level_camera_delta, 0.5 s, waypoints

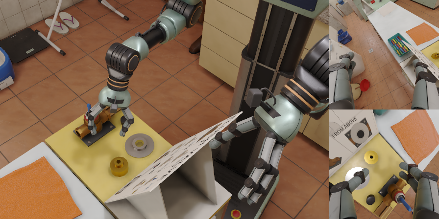R -156 885 663, -22 91 -35, -97 -25 -3, 68, tips 0 -43 146, 12 42 147, -12 42 146. L 124 552 337, -63 66 -41, -25 34 91, 126, tips 0 75 145, 12 -74 147, -12 -74 147. Base. Camera 1036, 1 77 64, 100 -1 0

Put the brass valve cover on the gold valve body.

R529559459488484518501t500500500m500500500 L500500500 B500500500
